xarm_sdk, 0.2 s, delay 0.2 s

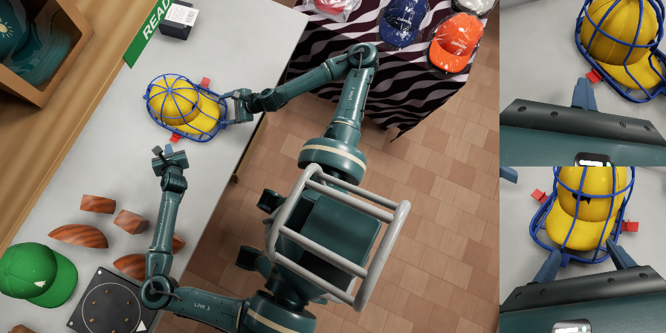R 443 -334 43, 76 19 -62, 42 -87 25, 84. L 564 -124 55, 52 -58 -63, -77 -63 -6, 0. Base. Camera 188 68 1108, 8 -22 -97, -93 -37 1
right.set_servo_cartesian([442.5, -333.6, 42.8, 158.1, -48.3, 42.3])
right.set_gripper_position(646)
left.set_servo_cartesian([564.1, -123.8, 55.0, -174.2, -50.8, -55.3])
left.set_gripper_position(0)
base.move(0.0, 0.0, 0.0)

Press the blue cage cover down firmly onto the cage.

right.set_servo_cartesian([441.6, -335.7, 42.2, 157.0, -46.6, 42.9])
right.set_gripper_position(652)
left.set_servo_cartesian([564.8, -124.3, 54.1, -174.2, -50.8, -55.3])
left.set_gripper_position(3)
